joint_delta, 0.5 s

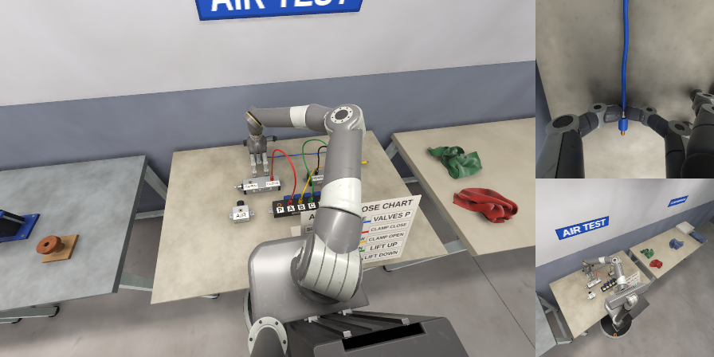R joints 29 77 63 85 -95 77 -153, 676 90 12, -1 0 -100, -100 0 1, 1, tips 0 -15 157, 30 110 168, 0 9 159, -30 111 168. Torso joints 842. Base. Camera 9 145 848, 54 -9 -84, -16 -99 0

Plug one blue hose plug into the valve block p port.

R506464512512523517489499t500513493i500484508m500480488r500487508 B500500500
